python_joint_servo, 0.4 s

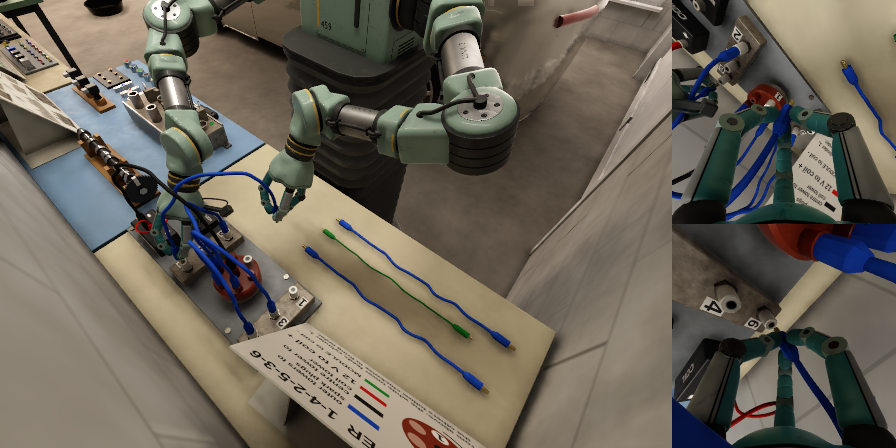R joints 83 4 -112 65 75 -56 80, 680 37 935, 53 15 -83, 80 22 55, 11, tips 0 -11 146, 13 5 145, -13 9 146. L joints 86 43 -105 127 74 -85 106, 486 156 992, 45 -10 -89, -87 19 -46, 11, tips 0 16 146, 13 -7 145, -9 -5 146. Torso joints 470. Base. Camera 733 536 1535, -46 -39 -80, -66 75 2
right.servo_j([1.454, 0.065, -1.949, 1.140, 1.302, -0.970, 1.402])
right.gripper.move(0.011)
right.move_thumb(0.000, -0.011, 0.146)
right.move_index(0.013, 0.005, 0.145)
right.move_middle(-0.013, 0.009, 0.146)
left.servo_j([1.505, 0.753, -1.829, 2.222, 1.289, -1.488, 1.848])
left.gripper.move(0.011)
left.move_thumb(0.000, 0.016, 0.146)
left.move_index(0.013, -0.007, 0.145)
left.move_middle(-0.009, -0.005, 0.146)
torso.move(0.470)
base.move(0.000, 0.000, 0.000)

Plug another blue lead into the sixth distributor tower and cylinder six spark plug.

right.servo_j([1.441, 0.045, -1.922, 1.081, 1.391, -1.007, 1.455])
right.gripper.move(0.007)
right.move_thumb(0.000, 0.008, 0.134)
right.move_index(-0.013, -0.007, 0.127)
right.move_middle(0.012, -0.007, 0.128)
left.gripper.move(0.000)
left.move_thumb(0.001, 0.004, 0.140)
left.move_index(-0.011, 0.005, 0.129)
left.move_middle(0.012, 0.001, 0.133)
